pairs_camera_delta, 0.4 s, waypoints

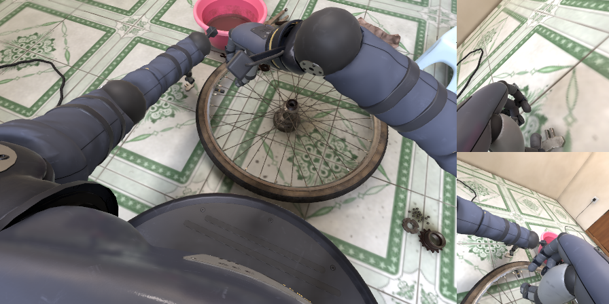R 14 -153 490, -22 31 92, -43 -88 19, 9, tips 15 29 125, 15 64 125, 6 44 74, -10 40 66, -21 39 60. L -166 -259 895, 0 47 88, 86 46 -24, 20, tips 16 -22 106, 17 -71 106, 6 -44 73, -10 -40 65, -21 -39 59. Camera 702, 0 -47 -88

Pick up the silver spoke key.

R: position x=+0 y=+0 z=+0 grip=-1 thumb thumb_x=+0 thumb_y=+0 thumb_z=+0 index index_x=+0 index_y=+1 index_z=+0 middle middle_x=+0 middle_y=+0 middle_z=+0 ring ring_x=+0 ring_y=+0 ring_z=+0 little little_x=+0 little_y=+0 little_z=+0 | L: position x=+7 y=+3 z=-7 rotation rx=-0.5 ry=+1.1 rz=+2.2 grip=+5 thumb thumb_x=+0 thumb_y=+3 thumb_z=+0 index index_x=-1 index_y=-3 index_z=+1 middle middle_x=+0 middle_y=+0 middle_z=+1 ring ring_x=+0 ring_y=+0 ring_z=+1 little little_x=+0 little_y=+0 little_z=+1
